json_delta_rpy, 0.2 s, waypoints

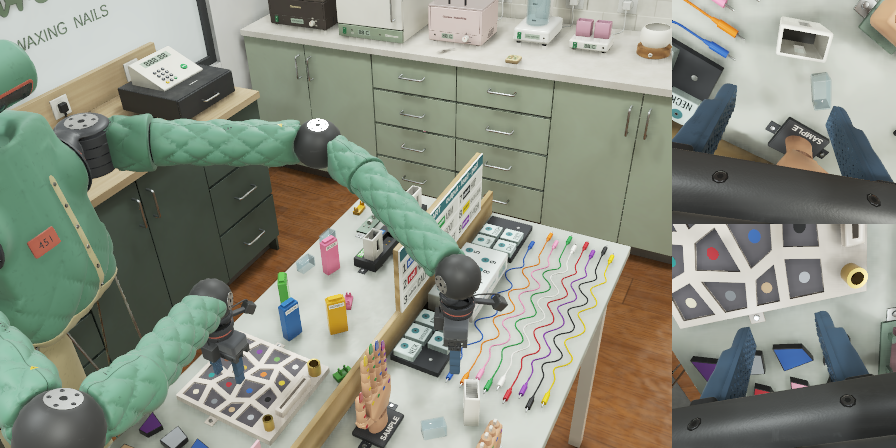R 514 -22 149, 0 0 -100, 98 -21 0, 50. L 981 124 178, -1 0 -100, 13 -99 0, 75. Base. Camera 1163 -902 1246, -31 76 -57, 94 32 -9

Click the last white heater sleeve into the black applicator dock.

{"right": {"position": {"x": 0.0, "y": -0.5, "z": -0.3}, "rotation": {"roll": 0.0, "pitch": 0.1, "yaw": 0.1}}, "left": {"position": {"x": 26.9, "y": -8.3, "z": -38.1}, "rotation": {"roll": -0.1, "pitch": -0.4, "yaw": 2.0}}, "base": {"forward": 0.0, "left": -0.1, "turn_left": 0.0}}
